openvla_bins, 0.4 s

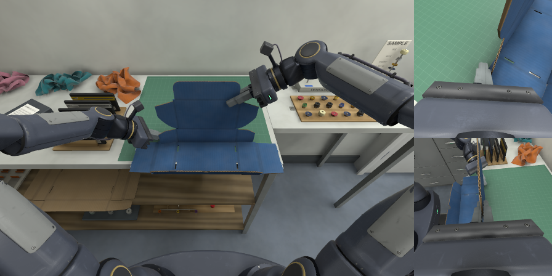R 70 -107 577, -82 36 45, 1 -77 64, 3. L -163 -6 717, 61 16 78, 49 70 -52, 0. Base. Head 0 49. Camera 1379, 0 -66 -75

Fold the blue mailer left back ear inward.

128 128 128 128 128 128 0 150 158 102 130 118 133 1 128 128 128 128 128
